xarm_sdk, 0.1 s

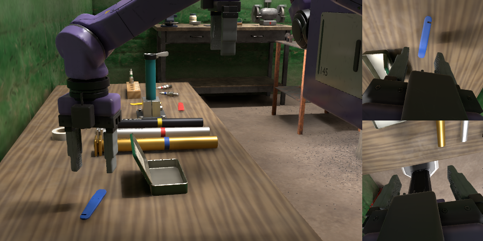R 344 -103 260, 0 0 -100, 0 -100 0, 94. L 609 75 78, -1 0 -100, 97 -25 -1, 52. Base. Camera 542 758 353, -12 -95 -28, -99 13 0
right.set_servo_cartesian([344.2, -103.4, 260.3, -180.0, 0.0, 0.1])
right.set_gripper_position(850)
left.set_servo_cartesian([609.3, 75.5, 78.3, -179.6, 0.0, 75.7])
left.set_gripper_position(472)
base.move(0.0, 0.0, 0.0)

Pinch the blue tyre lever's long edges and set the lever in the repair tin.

right.set_servo_cartesian([343.4, -103.2, 260.6, -180.0, 0.0, 0.1])
left.set_servo_cartesian([610.1, 74.1, 74.1, -180.1, -0.1, 76.7])
base.move(0.2, 0.0, 0.0)
